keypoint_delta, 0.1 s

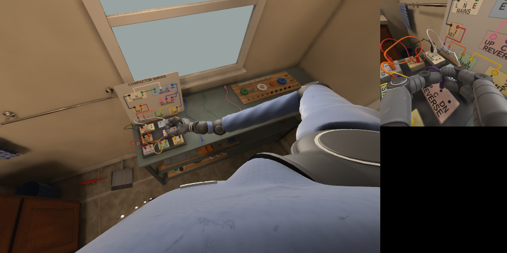R -153 789 491, -85 42 32, 35 0 94, 0, tips 0 -14 159, 15 3 160, -15 11 160. Base. Head -19 58. Camera 1734, 0 85 52, 100 0 0

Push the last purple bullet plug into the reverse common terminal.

R499508498500500501500500501t500521485i500485489m500481490 B500500500
